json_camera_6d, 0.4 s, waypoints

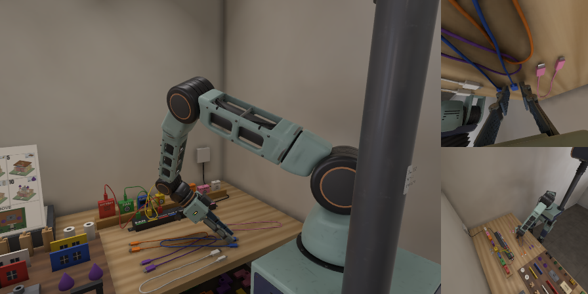R 25 308 888, 71 69 17, -2 -22 98, 28. Camera 518, 0 -98 -22
{"arm": {"position": [0.025, 0.308, 0.888], "rotation": [-0.706, 0.694, 0.141, -0.021, -0.219, 0.975], "gripper": 0.028}}

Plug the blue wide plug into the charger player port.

{"arm": {"position": [0.025, 0.310, 0.889], "rotation": [-0.710, 0.690, 0.140, -0.022, -0.220, 0.975], "gripper": 0.018}}
